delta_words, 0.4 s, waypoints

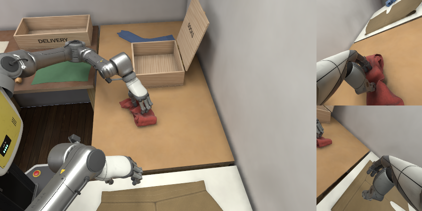R -109 721 314, 0 100 0, 97 0 26, 54, tips 13 16 134, 25 85 136, 7 86 135, -11 86 131. L -83 867 725, 4 100 -4, -72 5 69, 43, tips 14 -21 134, 25 -80 135, 7 -80 136, -12 -81 131. Base. Camera 1697, 1 76 65, 100 -1 0

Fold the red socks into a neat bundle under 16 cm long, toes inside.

R right 0 close 1t500500500i500500500r500500500 L left 1 down 4 tipaway 0 close 4t500497501i500503501m500504500r500503500 B500500500
